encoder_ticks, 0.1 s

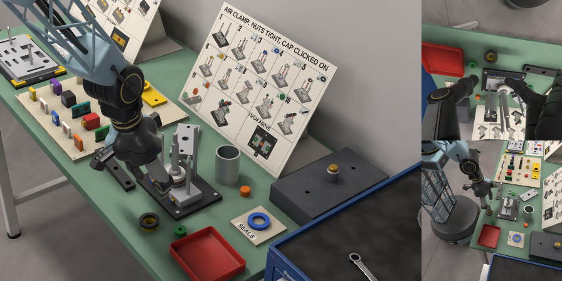R joints 74 34 48 133 -55 19 -77, 521 -249 121, 26 2 -97, -9 100 0, 55, tips 0 -40 176, 30 125 157, 0 38 178, -30 121 160. Torso joints 570. Base. Camera -7 -1116 981, 50 63 -60, 80 -60 4
2890,2431,2592,3556,1421,2260,1170,55,0,-40,176,30,125,157,0,38,178,-30,121,160,570,0,0,2048

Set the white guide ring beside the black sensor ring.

2877,2353,2628,3549,1498,2288,1325,56,0,-40,176,30,124,158,0,39,178,-30,124,157,570,0,0,2048
